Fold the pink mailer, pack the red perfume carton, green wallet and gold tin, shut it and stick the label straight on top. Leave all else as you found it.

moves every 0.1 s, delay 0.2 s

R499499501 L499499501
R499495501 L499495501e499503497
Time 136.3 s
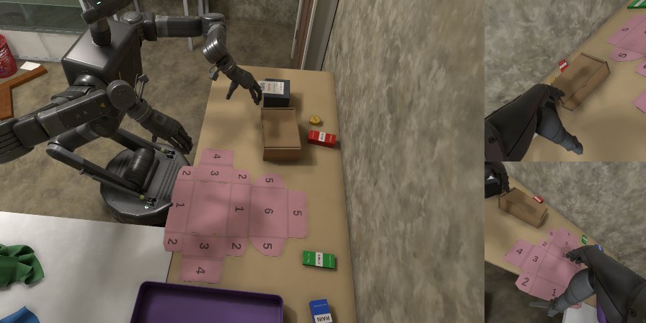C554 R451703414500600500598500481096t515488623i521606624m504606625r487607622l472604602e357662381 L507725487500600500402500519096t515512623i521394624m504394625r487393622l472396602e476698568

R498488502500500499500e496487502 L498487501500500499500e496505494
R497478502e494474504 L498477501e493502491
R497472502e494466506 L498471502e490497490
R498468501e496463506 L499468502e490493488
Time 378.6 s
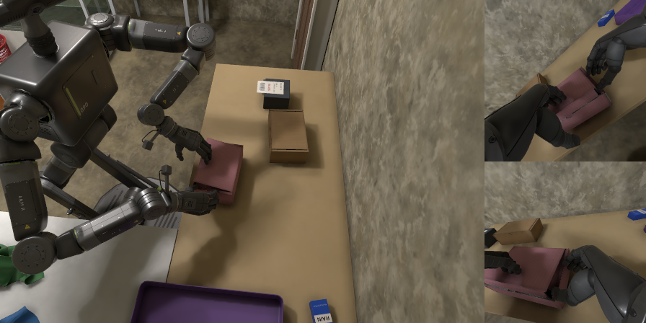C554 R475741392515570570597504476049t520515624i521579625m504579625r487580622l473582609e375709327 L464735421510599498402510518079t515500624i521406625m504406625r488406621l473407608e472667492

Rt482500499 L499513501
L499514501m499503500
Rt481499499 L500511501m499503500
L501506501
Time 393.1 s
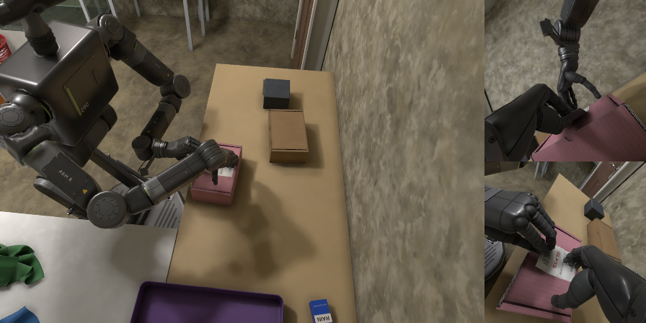C554 R488738410497599489534512593072t515503624i521590625m504590625r487591622l473593608e421693349 L473736420584553490447585507000t515462624i520449625m504448626r487451621l473450609e439728504

Lt500509500i500489500m500490500r500487501l500489500
Lt500511500i501490500m500491500r500488500l499489500
L500499500t500511500i501492500m500493500r500491500l500489500
Lt500507500r500495500l500493500
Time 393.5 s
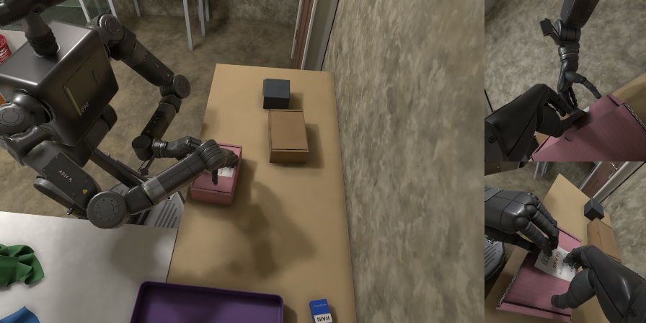C554 R488738410497599489534512593072t515503624i521590626m504590625r487591622l473593608e421693349 L473736420584553490447585507013t515469624i520441625m504440625r487442621l473442610e439728504

hold
Rm500504500
Ri500503499 Lt500501500
Lt501500500
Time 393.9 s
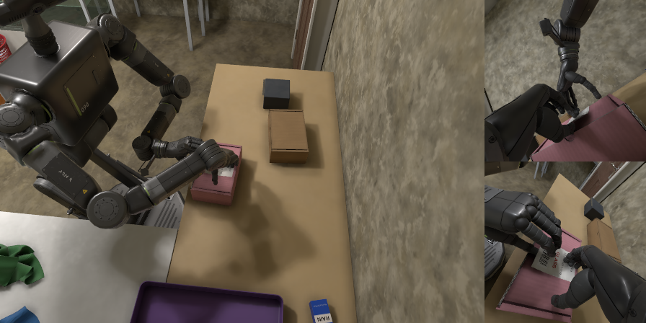C554 R488738410497599489534512593072t515503624i521591626m504590625r487591622l473593608e421693349 L474736420584553490447585507026t515477624i521436626m504435625r487435621l473433610e439728504

Rm499504501 Lt500499500
L495499501t500498500e494504502
L489499502e486510503
Ri500501500 L478498503t500497500e475516504
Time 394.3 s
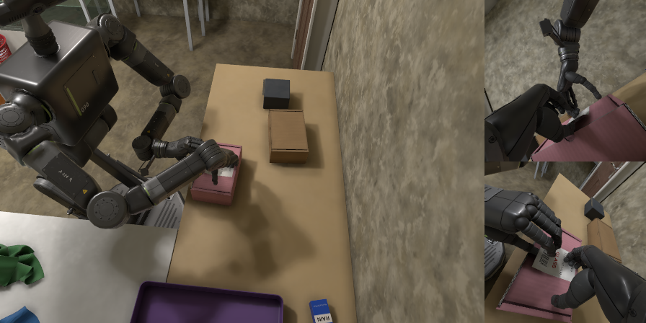C554 R488739410497599489534512593073t515503624i521592625m504590625r487591622l473593608e421693349 L474736420584553490447585507026t515477624i521436626m504435625r487435621l473433610e439728504

Rm499506502 L468497504e469518504
Ri500500501 L470497503t500498500e475514502
Ri500498501 L485499502t500497500
hold
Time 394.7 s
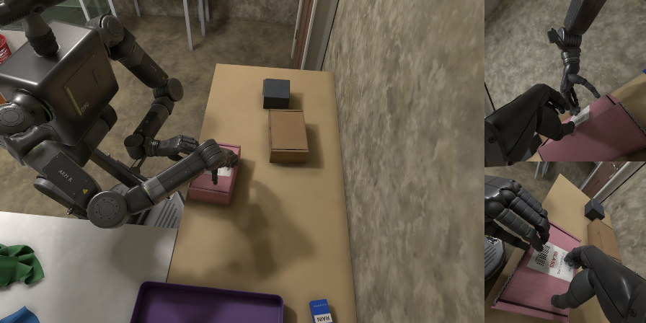C554 R488738410497599489533512594074t515503624i521593625m504590625r487591622l473593608e421693349 L465736422584553490447585507023t515474624i521436626m504435625r487435621l473433610e431733505

Ri500498500
Ri500498499m499506501
hold
hold
